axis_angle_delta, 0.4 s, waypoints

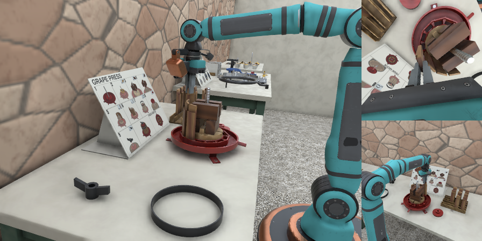R 637 -91 212, 0 0 -100, -81 58 0, 8. Base. Camera 465 961 418, 18 -94 -30, -98 -20 5

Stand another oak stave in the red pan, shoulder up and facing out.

position: -1.0 0.7 -1.9; rotation: -0.22 0.36 -0.91 0.5; gripper: 0.0
base: 0.0 0.0 0.0
